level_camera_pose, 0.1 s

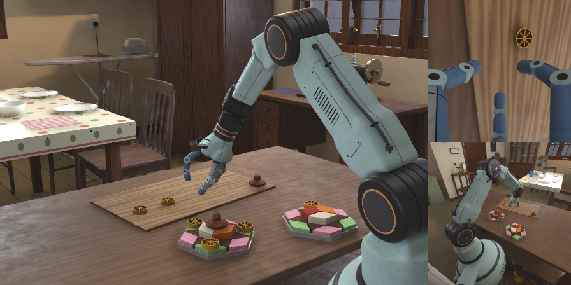R -43 476 1382, -42 90 11, -18 -20 96, 56, tips 0 -36 147, 31 18 146, -31 18 147. Base. Camera 551, 0 25 97, 100 1 0
R489619596458590511482480596056t500500500i500500500m500500500 B500500500

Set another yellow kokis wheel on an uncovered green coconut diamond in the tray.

R474620598458590505469480593056
